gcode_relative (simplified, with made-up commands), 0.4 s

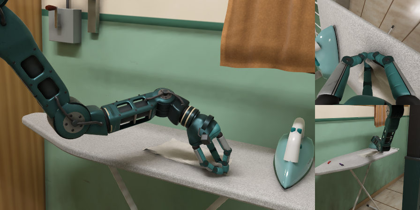R 466 -436 904, 16 -51 -85, 13 86 -49, 1, tips 0 -8 154, 7 4 152, -9 5 152. Camera -460 -646 1321, 88 40 -26, 42 -90 6

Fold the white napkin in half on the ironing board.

G91 G1 X-0.2 Y0.2 Z3.2 A0.0 B0.0 C0.0 S0.1
M100 (thumb) 0.0 -32.3 15.5
M100 (index) 29.5 17.2 21.2
M100 (middle) -29.1 16.3 20.2
